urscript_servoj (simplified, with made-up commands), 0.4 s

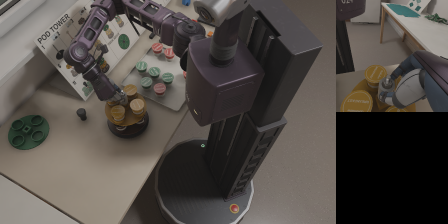R joints 95 67 -102 116 135 -75 -41, 309 -166 168, -50 -2 -86, -2 100 -1, 12, tips 13 22 104, 13 55 105, 6 37 53, -8 34 48, -18 34 44. Torso joints 595. Base. Camera 381 470 999, -20 -52 -83, -93 36 0
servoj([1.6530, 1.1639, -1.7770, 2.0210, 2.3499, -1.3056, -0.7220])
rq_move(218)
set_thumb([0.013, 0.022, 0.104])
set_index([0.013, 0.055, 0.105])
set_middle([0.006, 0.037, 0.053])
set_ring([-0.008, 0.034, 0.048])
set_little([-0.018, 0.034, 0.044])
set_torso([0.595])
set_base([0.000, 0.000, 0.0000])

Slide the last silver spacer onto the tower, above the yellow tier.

servoj([1.6233, 1.1553, -1.8101, 2.0144, 2.3228, -1.2656, -0.7565])
rq_move(255)
set_thumb([0.014, 0.038, 0.099])
set_index([0.015, 0.040, 0.100])
set_torso([0.598])
set_base([0.000, 0.000, 0.0003])
